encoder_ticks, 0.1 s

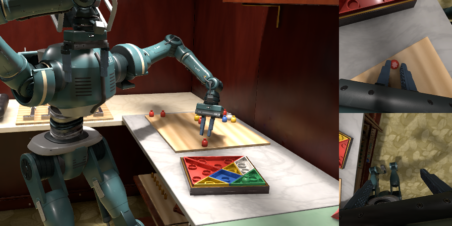R joints 153 46 -118 105 -46 100 -128, 355 -217 399, 0 0 -100, 0 -100 0, 110. L joints 41 107 -68 113 -59 53 -81, 300 428 69, 13 -41 -90, -96 -29 -1, 22. Torso joints 367. Base. Camera 1242 -884 600, -63 73 -27, 75 66 3
3787,2568,700,3237,1528,3187,590,110,2514,3262,1269,3332,1378,2650,1125,22,367,0,0,2048

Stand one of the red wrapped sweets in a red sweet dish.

3787,2568,700,3237,1528,3187,589,110,2507,3249,1260,3325,1372,2636,1122,22,367,0,0,2048
